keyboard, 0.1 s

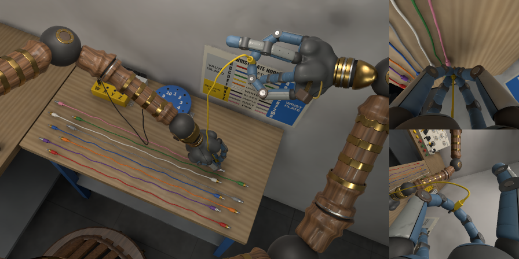R 148 587 469, -86 34 37, 23 -40 89, 7, tips 0 -13 162, 115 0 177, 0 14 162, -129 0 171. L 137 1182 472, 48 88 -6, -24 19 95, 8, tips 0 13 179, 14 0 179, 1 -15 178, -14 1 178. Base. Camera 1243, 4 89 45, 100 -5 0

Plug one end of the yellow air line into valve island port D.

R> x7 L> a10 r21 w5 x8 thumb 0 -1 -1 index -2 0 -1 middle 0 2 -1 ring 2 0 -1
